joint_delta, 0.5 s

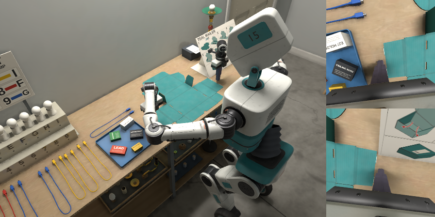R joints 90 60 -89 103 -90 91 -134, 457 -312 775, 0 0 -100, -7 -100 0, 0. L joints 85 51 -82 93 -93 94 -142, 497 281 774, 0 0 -100, -7 -100 0, 0. Torso joints 203. Base. Camera -308 919 1858, 54 -48 -69, -71 -71 -6

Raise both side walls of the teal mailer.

R486493495498490486506501 L488498495500492488502501 B500500500
